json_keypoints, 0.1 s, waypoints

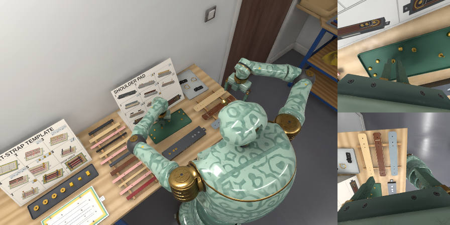R 394 -284 245, 0 0 -100, -94 -34 0, 110. L 530 116 38, -1 1 -100, -39 -92 0, 14. Base. Camera -149 390 1277, 50 -24 -84, -47 -88 -3
{"right": {"points": [393.4, -283.9, 364.9, 455.0, -261.5, 245.2, 332.8, -305.7, 244.6]}, "left": {"points": [530.6, 115.0, 158.1, 523.3, 100.3, 38.1, 536.5, 131.3, 38.2]}, "base": [0.0, 0.0, 0.000]}

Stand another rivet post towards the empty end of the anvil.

{"right": {"points": [392.9, -283.9, 365.1, 454.5, -261.5, 245.4, 332.2, -305.7, 244.8]}, "left": {"points": [529.5, 115.3, 144.5, 522.3, 100.6, 24.4, 535.5, 131.6, 24.6]}, "base": [0.2, -0.1, 0.000]}
